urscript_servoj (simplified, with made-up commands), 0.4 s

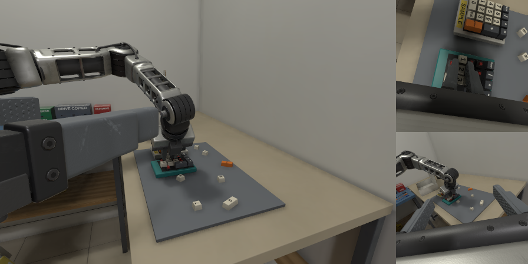R joints 16 19 16 138 -92 80 -20, 373 -127 265, 44 89 -7, 90 -45 0, 110. L joints 101 37 -119 98 -95 104 164, 422 302 53, -16 60 -78, 96 26 1, 14. Torso joints 335. Camera 449 -287 299, 10 95 -28, 99 -10 2
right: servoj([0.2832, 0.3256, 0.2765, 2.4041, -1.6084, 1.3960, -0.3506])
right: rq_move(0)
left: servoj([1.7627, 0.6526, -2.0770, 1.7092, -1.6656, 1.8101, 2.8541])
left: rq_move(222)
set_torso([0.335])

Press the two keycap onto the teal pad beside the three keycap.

right: servoj([0.2894, 0.3258, 0.2690, 2.3996, -1.6142, 1.3953, -0.3475])
left: servoj([1.7316, 0.6512, -2.0856, 1.7042, -1.6799, 1.7811, 2.8623])
left: rq_move(237)
set_torso([0.334])
